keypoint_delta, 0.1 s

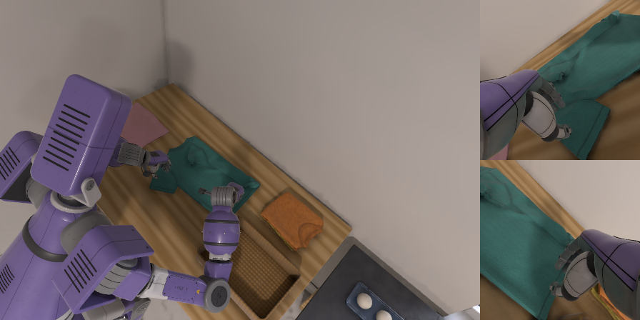R 93 1037 623, 0 100 0, 46 0 89, 24, tips 15 29 123, 21 67 125, 4 70 125, -12 71 122. L -188 1037 737, 1 100 1, -65 1 -76, 31, tips 15 -24 124, 21 -70 125, 4 -71 125, -13 -71 121. Base. Camera 1888, 10 77 63, 99 -13 0

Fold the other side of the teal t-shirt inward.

R493512492493500495507500504t499494502i500503501m500501501r500500500 L492513493501500492499500504t500501500i500500500m500500500r500500500 B500500500
